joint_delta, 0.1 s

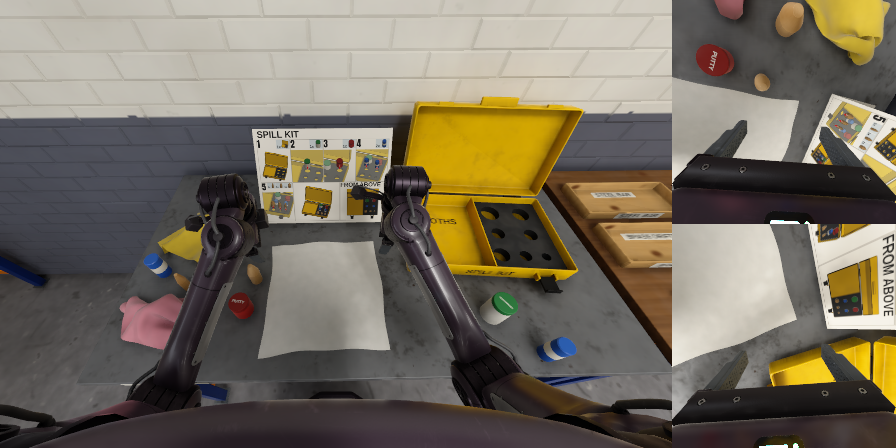R joints 19 5 -24 102 26 -107 -81, 535 -129 157, 21 1 -98, 96 -19 21, 103. L joints 11 9 -15 113 27 -109 -87, 502 193 170, 25 -1 -97, 95 21 24, 102. Torso joints 841. Base. Head 0 52. Camera 131 0 695, 62 0 -79, 0 -100 0

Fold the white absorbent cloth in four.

R524465514419480517471472 L529467514414481520463473 B500500500
